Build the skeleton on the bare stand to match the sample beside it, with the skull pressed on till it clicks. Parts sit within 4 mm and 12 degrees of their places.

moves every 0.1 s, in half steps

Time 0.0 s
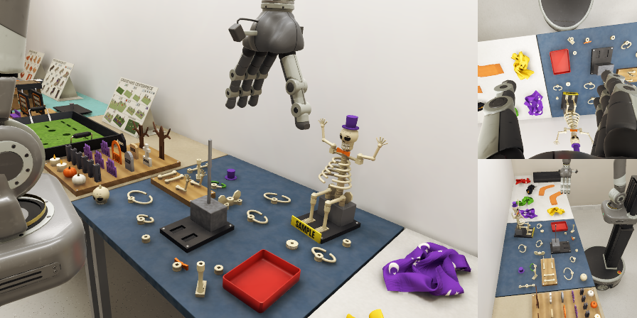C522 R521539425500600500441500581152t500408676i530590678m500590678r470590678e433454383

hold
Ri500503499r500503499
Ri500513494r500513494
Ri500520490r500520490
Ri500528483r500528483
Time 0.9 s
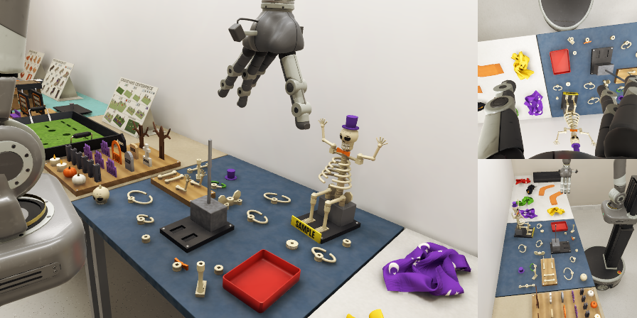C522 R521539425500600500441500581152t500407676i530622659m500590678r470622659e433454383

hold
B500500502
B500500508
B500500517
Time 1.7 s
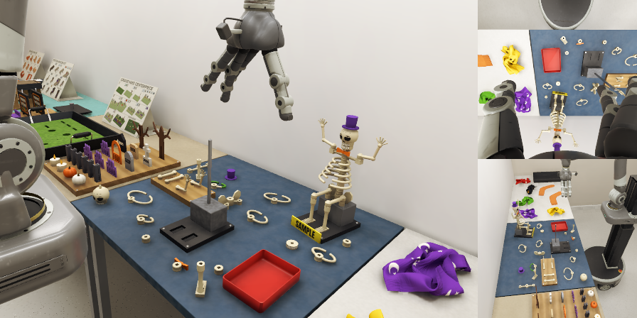C522 R512539439500600500431500573152t500407676i530625657m500590678r470625657e430454386

B500500555
B500500561
B500500566
B500500570
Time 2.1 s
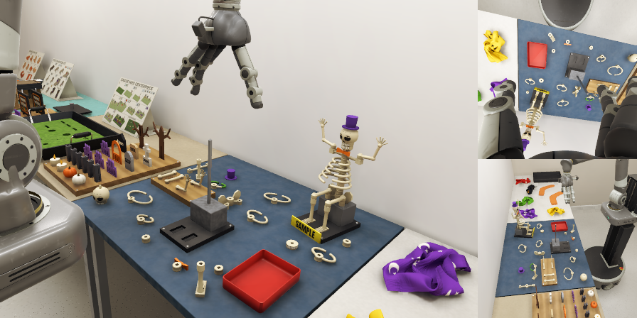C522 R494539459500600500418500558152t500407676i530625657m500590678r470625657e425454390

R497500501 B500500574
B500500577
B500500579
B500500580
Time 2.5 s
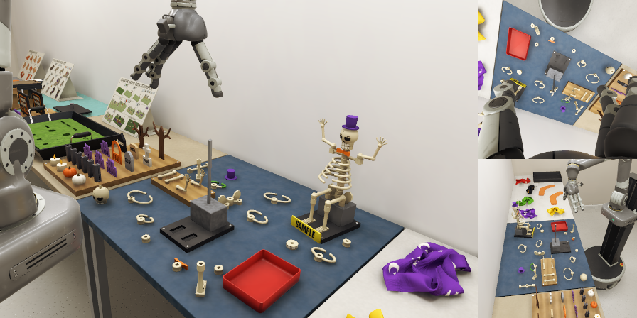C522 R471539475500600500408500539152t500407676i530625657m500590678r470625657e417454394

B500500580
B500500579
B500500578
B500500576
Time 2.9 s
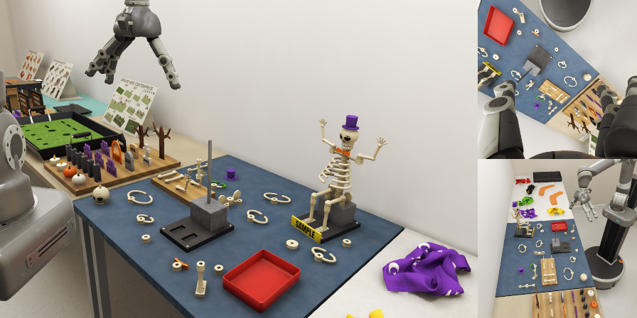C522 R437539489500600500401500513152t500407676i530625657m500590678r470625657e408454396

B500500573
B500500568
B500500563
R503498499 B500500558
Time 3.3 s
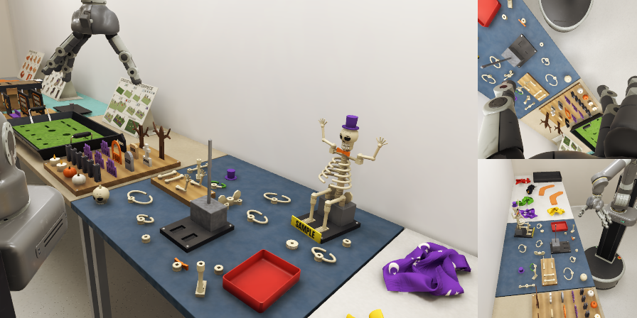C522 R410539493500600500400500492152t500407676i530625657m500590678r470625657e401454396

B500500552
B500500545
B500500537
R502500501 B500500529
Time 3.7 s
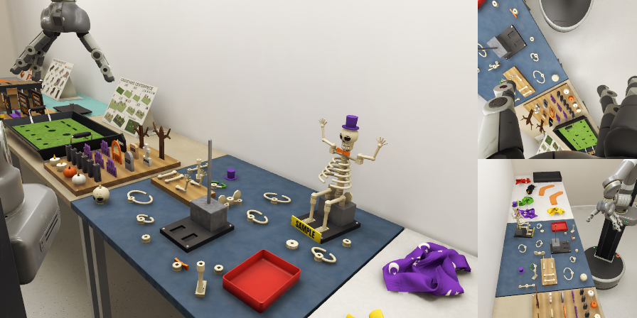C522 R393539492500600500402500479152t500407676i530625657m500590678r470625657e396454395

B500500522
B500500514
R503500499
B502500496
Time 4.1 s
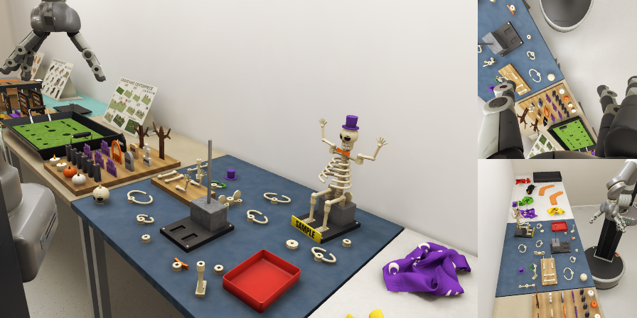C522 R388539492500600500403500476152t500407676i530625657m500590678r470625657e394454395

R502500501 B505500487
B509500479
R501502503 B513500471
B517499464
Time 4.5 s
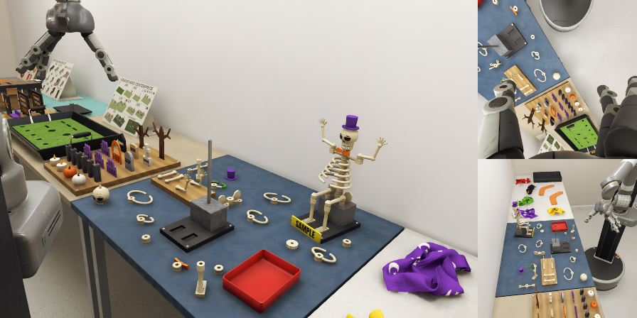C522 R397539497500600500402500483152t500407676i530625657m500590678r470625657e395454399

B520499456
R502500501 B523499450
B526499444
R502500501 B528498439
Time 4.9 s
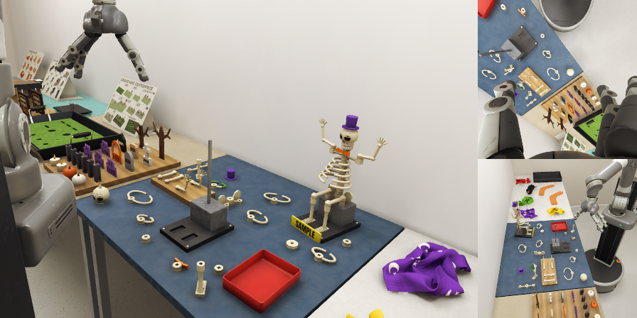C522 R418539507500600500400500499152t500407676i530625657m500590678r470625657e400454410

B531498433
B533498430
B534498426
B535497423
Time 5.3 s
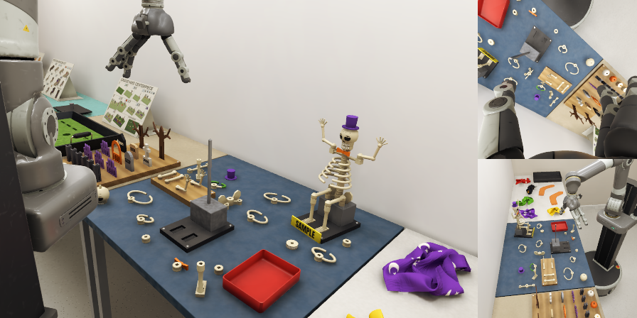C522 R444539515500600500402500518152t500407676i530625657m500590678r470625657e408454424

B537497420
R503500499 B537497421
B537497421
B536497422
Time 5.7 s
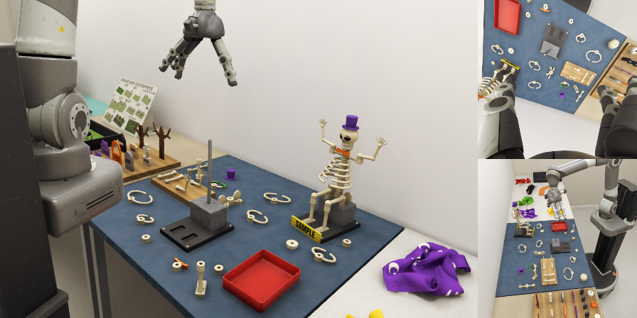C522 R484539516500600500411500545152t500407676i530625657m500590678r470625657e422454437

B536497423
B535497425
B533497429
B531498434
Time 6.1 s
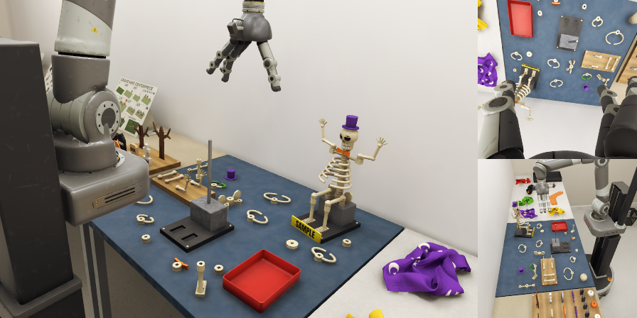C522 R516539509500600500424500564152t500407676i530625657m500590678r470625657e438454447

B529498439
B526498442
R500500500 B523498449
B521499457
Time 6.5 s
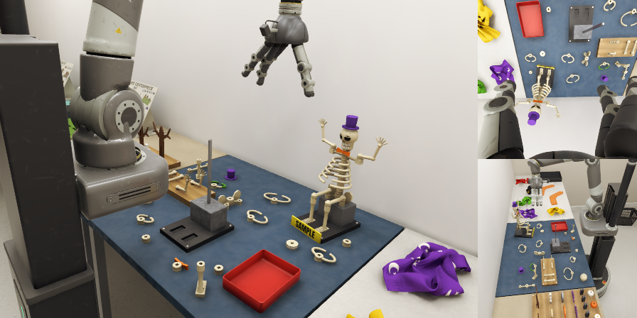C522 R538539499500600500436500577152t500407676i530625657m500590678r470625657e451454451

B518499464
R499500502 B514499469
B510499477
B506499485
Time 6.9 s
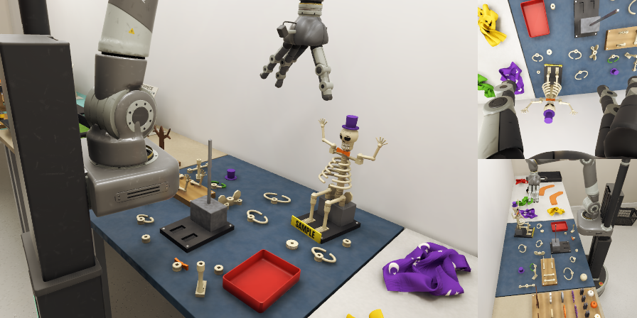C522 R548539493500600500442500582152t500407676i530625657m500590678r470625657e459454453

R496498503
hold
hold
hold
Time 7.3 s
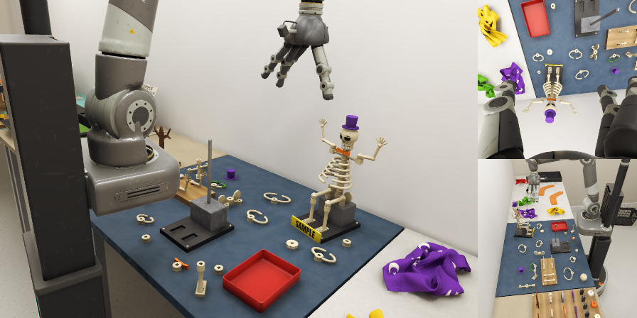C522 R548539493500600500443500582152t500407676i530625657m500590678r470625657e459454453

hold
hold
hold
R481490490500504500500t500507500m500493500 B500500500
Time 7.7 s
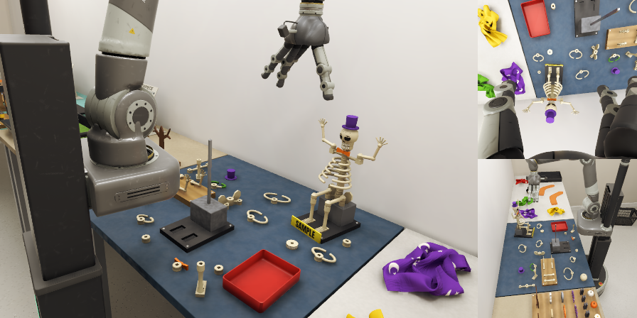C522 R548539493500600500443500582152t500407676i530625657m500590678r470625657e459454453

R460488485501510498500t500512500m500488500
R445516500503526495500t500511500m500489500
R443552522504542493500t500509499m500490499
R452568534505550491500t500507499m500489499
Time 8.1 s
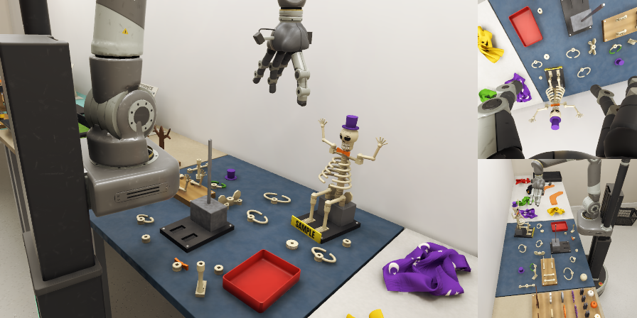C522 R536545494505600501465500594130t500421676i530625657m500575678r470625657e452452444

R463566535506554489500t500507500m500489500
R469564533504556488500t500507500m500488500
R469564536504554488500t500507500m500488500
R473566538501554489500t500508500m500488500
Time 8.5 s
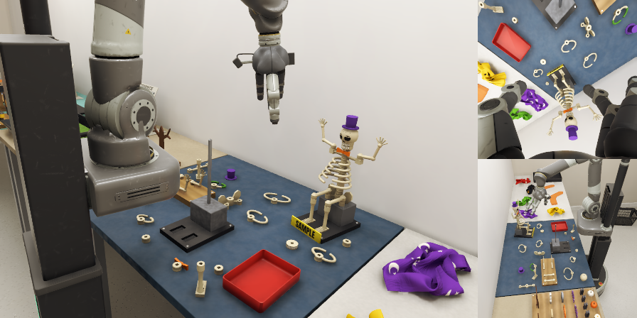C522 R530560502514599500507499600107t500429676i530625657m500560678r470625657e450452444

R474566536499554488500t500508500m500488500
R476566537499554488500t500508499m500488500
R473566538499554488500t500509500m500488500
R473566538497556489500t500510500m500488500
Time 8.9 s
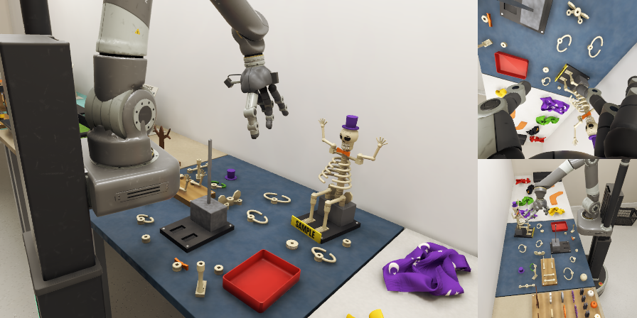C522 R524575510520597490548499588084t500438676i530625657m500546678r470625657e453454454

R473566538495554488500t500510500m500488500
R475566539494554490500t500510500m500488500
R476566537494554490500t500509500m500495500
R476566537493554492500t500511500m500495500
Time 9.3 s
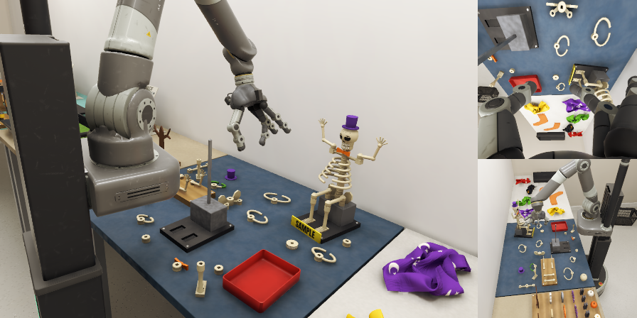C522 R519590518520595476580498560062t500449676i530625657m500534678r470625657e458459473

R476566537493554492500t500512500m500496500e505548600
R477568538492554494500t500512500
R476566540491554495500t500512500
R478566536490554497500t500503499i500500501m500494499r500500501
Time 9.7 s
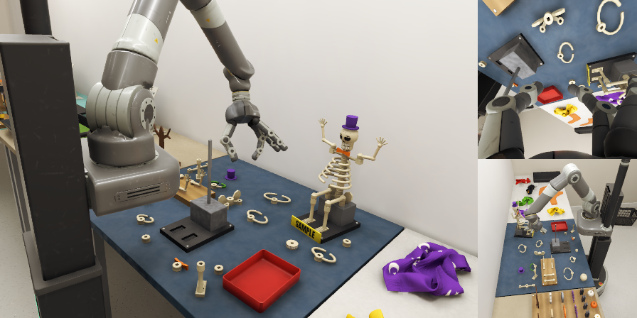C522 R514603526513592463597497526047t500461676i530625657m500531678r470625657e460471495

R478566536490554497500t500512497i500495504m500481494r500495504
R478568536489554499500t500503499i500499500m500498499r500499500
R478568536491554500500t500512498i500498502m500489497r500498502
R478570536490554501500t500500501i500505496m500511503r500505496
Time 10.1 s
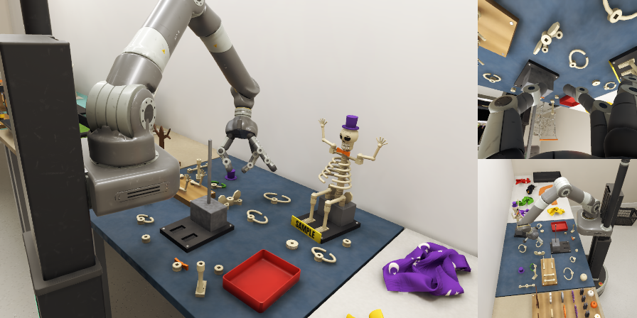C522 R508620535494588452598496479026t500470674i530620662m500519675r470620662e465489512

R477574535492552502500
R479578534494544503500i500504496r500504496
R483576527496532503500
R491562513499516502500i500503497r500503497
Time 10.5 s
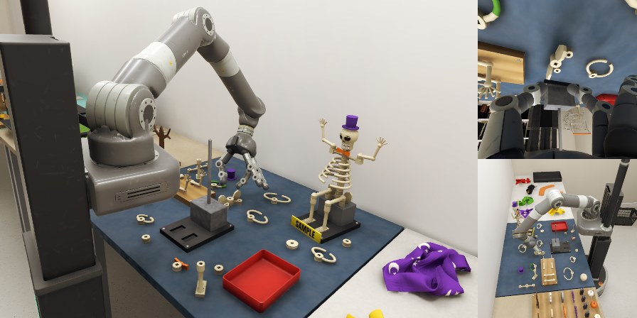C522 R503637542477584451587495451039t500468675i530621660m500530678r470621660e471508523

R498544504i500503497r500503497
R502522501
hold
hold
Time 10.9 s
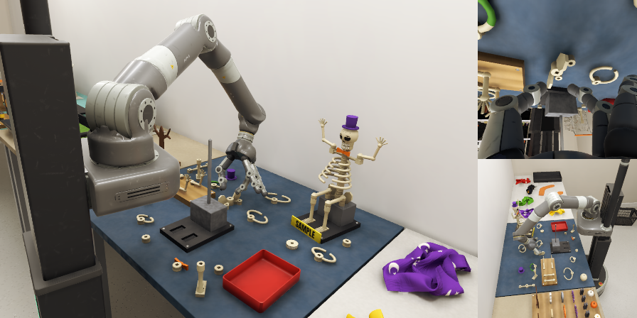C522 R503641542477585452587495450039t500468675i530621661m500530678r470621661e473512524

Ri500503497r500503497
R501502498
R501516498500502500500
R501532498i500503497r500503497
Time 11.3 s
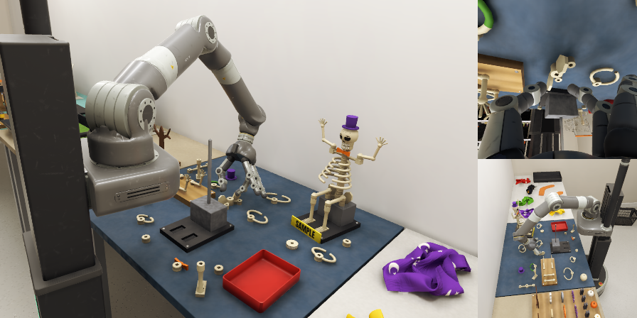C522 R503644542477585452586495450039t500468676i530619662m500530678r470619662e473513524

R503540499502500501500
R502538501i500503497r500503497
R500530500i500503497r500503497
R498520499i500503497r500503497
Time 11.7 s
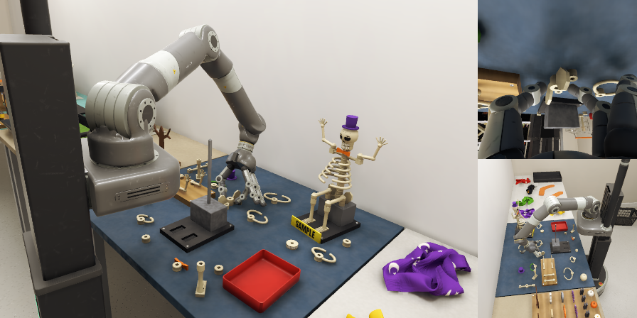C522 R503651542476585452587496450039t500468676i530617664m500530678r470617664e475519526

R500510500
hold
hold
Ri500506495r500506495
Rt500503500i500509492m500497500r500509492
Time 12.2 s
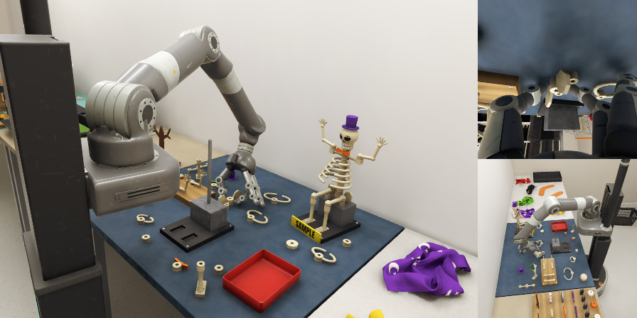C522 R503652542476585453587496450039t500468676i530617664m500530678r470617664e475520526

Rt500511500m500489500
Rt500511500m500489500
Rt500504500m500497500
Rt500504499i500504496m500494498r500504496
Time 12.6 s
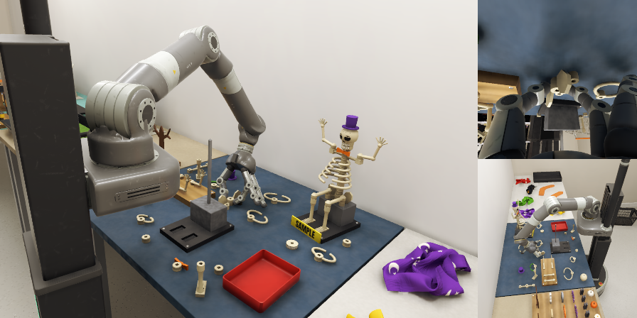C522 R503652542476585453587496450025t500475676i530620661m500523678r470620661e475520526

Rt500509497i500500499m500485494r500500499
Rt500514495i500496503m500477491r500496503
Ri500495504r500495504
R501494498t500515495i500495503m500478492r500496503
